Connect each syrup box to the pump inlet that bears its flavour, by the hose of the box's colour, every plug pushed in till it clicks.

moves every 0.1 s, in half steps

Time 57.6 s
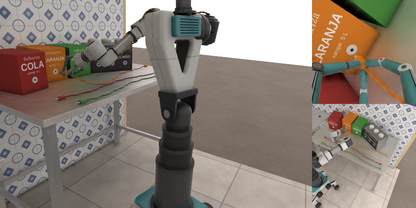C519 R370572580427552545544586472010t500486698i510503699m491504699e493496592

R483492512499504498500
R476490516499506498500
R476492516500506500500
R477496512
R479502507502502499500
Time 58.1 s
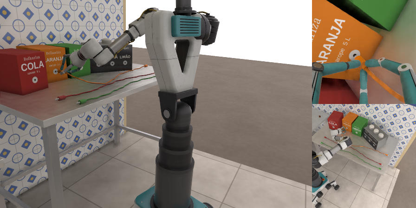C519 R366571583429553547543585470010t500486698i510503699m491504699e490496590

R480506503
R480506504
R485502505
R487498506
R492494503
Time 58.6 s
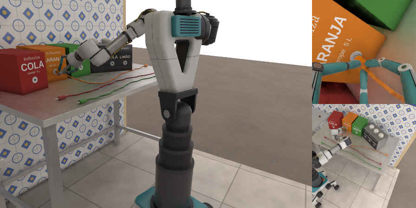C519 R362572585430553548544585470010t500486698i510504699m491505699e488497589

hold
hold
R491496503
R485496507
R482496508
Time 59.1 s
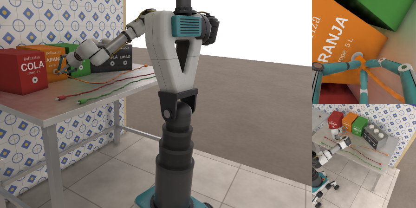C519 R361572585430553548544585470010t500487698i510504699m491505699e487497588

R482494510
R480492511
R481492513
R482492510
Rt500505498i485491494m514490494
